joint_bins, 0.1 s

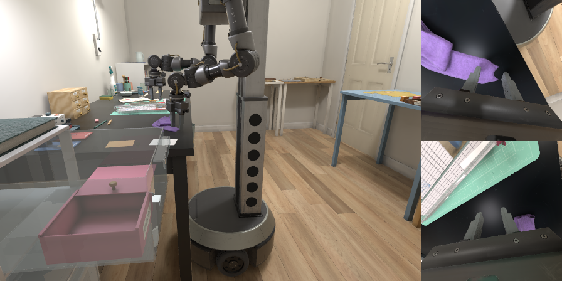R joints -2 -2 0 102 -13 -98 -62, 398 -233 862, 2 0 -100, -96 26 -2, 40. L joints -19 2 -30 101 26 -77 46, 255 125 784, 6 -7 -100, -68 73 -9, 47. Torso joints 945. Base. Camera 165 1217 1074, -6 -95 -32, -100 6 -1

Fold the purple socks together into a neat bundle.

128 128 128 128 128 128 128 92 128 126 130 126 127 128 128 73 128 128 128 128
